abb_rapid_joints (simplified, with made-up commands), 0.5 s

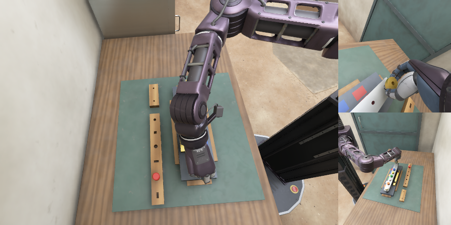R joints 85 64 -97 101 112 -52 -48, 463 -199 98, 0 0 -100, 27 96 0, 24, tips 13 19 105, 20 56 105, 6 56 106, -8 35 48, -18 34 43. Torso joints 696. Base. Camera 574 -167 599, -24 -40 -89, -82 56 -3
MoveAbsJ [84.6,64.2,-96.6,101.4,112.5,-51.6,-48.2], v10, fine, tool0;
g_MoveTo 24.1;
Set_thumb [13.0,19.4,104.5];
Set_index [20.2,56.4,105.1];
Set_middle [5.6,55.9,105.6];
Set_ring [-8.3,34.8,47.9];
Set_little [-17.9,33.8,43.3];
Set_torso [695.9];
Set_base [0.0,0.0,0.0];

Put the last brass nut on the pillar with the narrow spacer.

MoveAbsJ [83.5,64.7,-96.7,101.9,111.2,-49.2,-48.0], v20, fine, tool0;
g_MoveTo 9.5;
Set_thumb [13.9,31.6,101.6];
Set_index [19.3,51.0,104.2];
Set_middle [5.3,49.4,103.3];
Set_ring [-8.0,34.8,47.9];
Set_little [-17.6,33.9,43.2];
Set_base [0.1,0.1,0.0];
